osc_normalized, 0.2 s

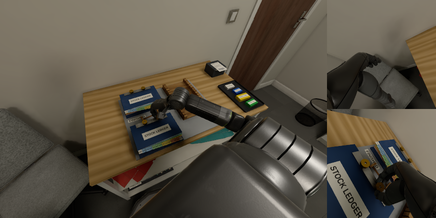R 407 -291 83, 0 0 -100, 97 26 0, 19, tips 15 30 124, 24 62 125, 7 64 125, -10 40 65, -21 39 58. L 525 173 441, 0 0 -100, -100 0 0, 96, tips 15 12 123, 21 -106 124, 4 -106 125, -13 -107 122, -28 -104 102. Base. Head -38 50. Camera 54 -48 662, 50 -40 -77, -62 -79 0

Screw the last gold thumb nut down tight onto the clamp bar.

[0.002, 0.000, -0.003, -0.004, 0.006, -0.436, 0.94, 0.002, 0.022, -0.007, -0.002, -0.017, -0.005, -0.002, -0.014, -0.007, 0.000, 0.000, -0.009, 0.001, 0.000, -0.009, 0.000, 0.000, 0.000, 0.000, 0.000, 0.000, -1.00, 0.000, 0.000, 0.000, 0.000, 0.000, 0.000, 0.000, 0.000, 0.000, 0.000, 0.000, 0.000, 0.000, 0.000, 0.000, 0.000, 0.000, 0.000, 0.000, 0.000]
